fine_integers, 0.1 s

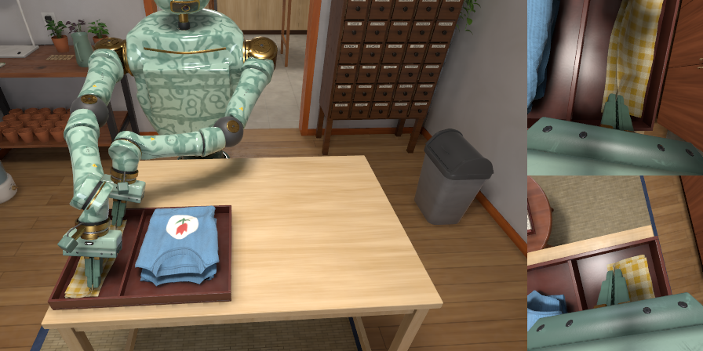R 753 -173 791, 37 -11 -92, -1 -99 11, 2. L 554 -174 790, 31 -25 -92, -3 -97 25, 2. Base. Camera 1276 175 1479, -80 6 -60, 6 100 2
75279,-17267,79148,29749,190,5664,214,55361,-17391,78971,28508,137,4661,185,0,0,0

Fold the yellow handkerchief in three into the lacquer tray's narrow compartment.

75280,-17317,79108,29749,184,5692,914,55283,-17423,78803,28579,138,4617,1185,2,1,2
